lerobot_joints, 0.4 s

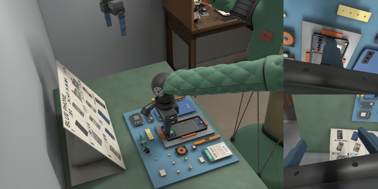R joints 129 47 -110 93 -64 97 -137, 782 -300 342, 0 0 -100, 0 100 0, 110. L joints 113 25 -119 97 108 -70 47, 802 41 41, 1 0 -100, -27 -96 -1, 0. Torso joints 540. Camera 1265 716 829, -39 -70 -60, -83 55 -10
{"right_j1.pos": 128.6, "right_j2.pos": 46.6, "right_j3.pos": -110.4, "right_j4.pos": 93.0, "right_j5.pos": -64.3, "right_j6.pos": 97.3, "right_j7.pos": -136.7, "right_grip.pos": 100, "left_j1.pos": 112.5, "left_j2.pos": 25.4, "left_j3.pos": -118.9, "left_j4.pos": 96.5, "left_j5.pos": 108.3, "left_j6.pos": -69.9, "left_j7.pos": 47.3, "left_grip.pos": 0, "t1.pos": 539.8}

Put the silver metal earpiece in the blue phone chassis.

{"right_j1.pos": 128.8, "right_j2.pos": 46.7, "right_j3.pos": -110.3, "right_j4.pos": 93.2, "right_j5.pos": -64.2, "right_j6.pos": 97.3, "right_j7.pos": -136.5, "right_grip.pos": 100, "left_j1.pos": 114.2, "left_j2.pos": 27.9, "left_j3.pos": -118.4, "left_j4.pos": 97.0, "left_j5.pos": 109.5, "left_j6.pos": -71.5, "left_j7.pos": 45.2, "left_grip.pos": 14, "t1.pos": 539.7}
